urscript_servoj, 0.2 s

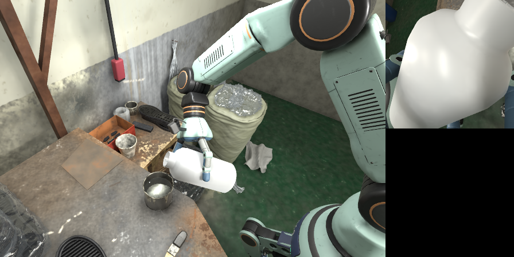R joints 5 27 103 36 82 9, 350 109 127, -48 62 -62, 61 -28 -74, 74, tips 0 -57 146, 27 22 145, -33 28 146. Torso joints 152. Camera 216 416 610, 33 -64 -69, -84 -53 9
servoj([0.0934, 0.4729, 1.7897, 0.6295, 1.4321, 0.1589])
rq_move(122)
set_thumb([0.000, -0.057, 0.146])
set_index([0.027, 0.022, 0.145])
set_middle([-0.033, 0.028, 0.146])
set_torso([0.152])

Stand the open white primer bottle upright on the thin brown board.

servoj([0.1217, 0.4149, 1.8385, 0.7045, 1.4063, 0.0135])
rq_move(148)
set_thumb([0.000, -0.036, 0.145])
set_index([0.015, 0.008, 0.140])
set_middle([-0.020, 0.012, 0.142])
